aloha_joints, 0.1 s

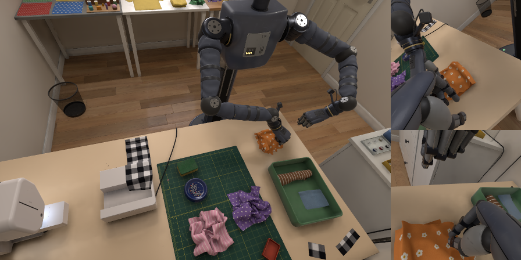R joints 58 16 -93 91 38 -46 49, 458 108 802, -12 13 -98, 73 69 0, 0, tips 14 40 125, 18 51 126, 7 44 71, -10 40 64, -21 39 58. L joints 59 61 -77 95 112 -70 -76, 430 251 873, -8 2 -100, 20 98 0, 10, tips 15 -29 125, 15 -65 125, 6 -44 74, -10 -40 66, -22 -39 59. Torso joints 729. Base. Camera 874 -573 1677, -54 23 -81, 28 96 8
[1.023, 1.058, -1.343, 1.666, 1.949, -1.216, -1.335, 0.10, 0.015, -0.029, 0.125, 0.015, -0.065, 0.125, 0.006, -0.044, 0.074, -0.010, -0.040, 0.066, -0.022, -0.039, 0.059, 1.008, 0.271, -1.623, 1.594, 0.669, -0.800, 0.857, 0.00, 0.014, 0.040, 0.125, 0.018, 0.051, 0.126, 0.007, 0.044, 0.071, -0.010, 0.040, 0.064, -0.021, 0.039, 0.058, 0.729, 0.000, 0.000, 0.000]

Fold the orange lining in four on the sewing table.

[1.023, 1.059, -1.343, 1.666, 1.949, -1.216, -1.335, 0.11, 0.015, -0.029, 0.125, 0.015, -0.065, 0.125, 0.006, -0.044, 0.074, -0.010, -0.040, 0.066, -0.021, -0.039, 0.059, 1.006, 0.263, -1.624, 1.590, 0.658, -0.807, 0.861, 0.01, 0.014, 0.029, 0.125, 0.016, 0.065, 0.127, 0.007, 0.044, 0.073, -0.010, 0.040, 0.066, -0.021, 0.039, 0.059, 0.729, 0.000, 0.000, 0.000]
